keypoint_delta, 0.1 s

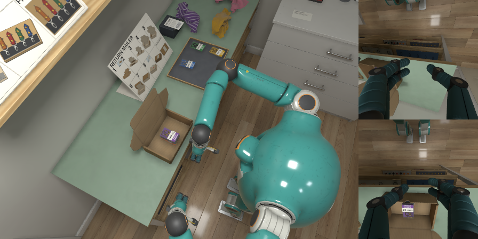R 38 1026 328, 0 100 3, -40 3 -92, 40, tips 0 -29 146, 12 28 146, -12 28 147. L -62 1010 96, -5 94 32, -50 26 -83, 35, tips 0 26 146, 12 -25 147, -12 -25 147. Base. Camera 2032, -5 90 44, 100 5 0

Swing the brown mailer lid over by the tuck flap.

R502465524484497513504502516t500502500i500499500m500498500 L481495519484495510503495508t500502500i500498500m500498500 B500500500
